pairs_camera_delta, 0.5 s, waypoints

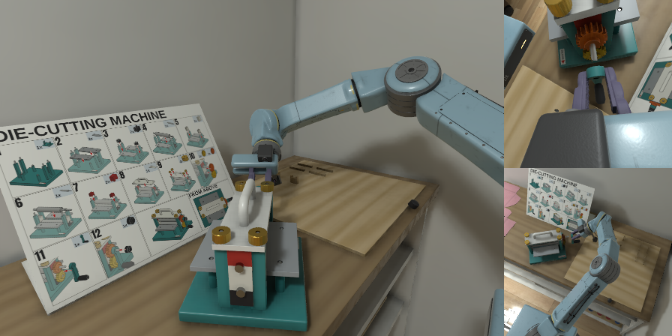R 27 48 617, -8 80 -59, -99 -1 13, 23. Base. Camera 336, -3 -95 -32

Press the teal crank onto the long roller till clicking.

position x=-2 y=+3 z=-9 rotation rx=-0.9 ry=-0.3 rz=+0.9 grip=-10
